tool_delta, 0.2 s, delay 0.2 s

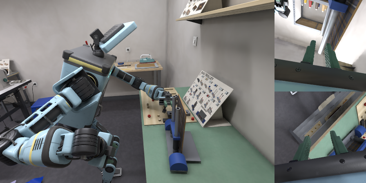R -134 469 435, 19 82 54, 27 -57 78, 47. L 162 426 738, -10 -24 -97, 99 1 -10, 23. Base. Camera 1403, -3 40 91, 100 7 0

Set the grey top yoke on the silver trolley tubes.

R500501500500500500500 L500500499500500500500 B501530500
